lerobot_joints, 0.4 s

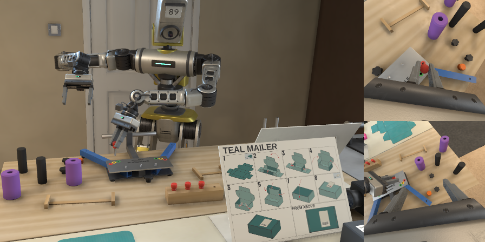R joints 69 77 -61 126 67 -65 36, 474 -275 266, 65 17 -74, 26 -97 0, 92. L joints 72 8 -85 81 48 -65 48, 543 -83 124, 49 -28 -82, -50 -86 0, 20. Torso joints 419. Base. Camera 1948 465 670, -94 -19 -28, -20 98 4
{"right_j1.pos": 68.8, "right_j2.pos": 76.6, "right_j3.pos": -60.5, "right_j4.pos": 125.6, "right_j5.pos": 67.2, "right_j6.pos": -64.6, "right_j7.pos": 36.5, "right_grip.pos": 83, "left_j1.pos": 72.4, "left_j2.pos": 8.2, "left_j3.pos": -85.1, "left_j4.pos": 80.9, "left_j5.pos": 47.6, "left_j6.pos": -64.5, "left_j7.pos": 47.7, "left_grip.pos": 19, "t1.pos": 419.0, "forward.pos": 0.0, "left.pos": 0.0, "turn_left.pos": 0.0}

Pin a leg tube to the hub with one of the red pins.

{"right_j1.pos": 68.7, "right_j2.pos": 76.6, "right_j3.pos": -60.5, "right_j4.pos": 125.6, "right_j5.pos": 67.3, "right_j6.pos": -64.5, "right_j7.pos": 36.4, "right_grip.pos": 83, "left_j1.pos": 70.8, "left_j2.pos": 7.2, "left_j3.pos": -85.9, "left_j4.pos": 79.4, "left_j5.pos": 45.8, "left_j6.pos": -62.7, "left_j7.pos": 47.8, "left_grip.pos": 0, "t1.pos": 419.0, "forward.pos": 0.0, "left.pos": 0.1, "turn_left.pos": 0.0}
